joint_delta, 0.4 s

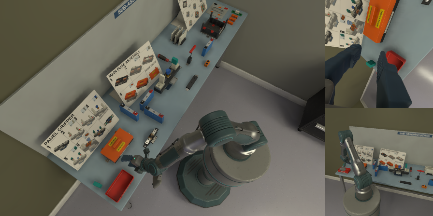R joints -66 38 114 75 -24 -127, 372 526 171, 56 31 -77, -72 -27 -64, 42. Torso joints 306. Base. Camera 97 615 1334, 32 -35 -88, -67 -74 6

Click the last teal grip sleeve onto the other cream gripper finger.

R489526464527498515500 B500500500
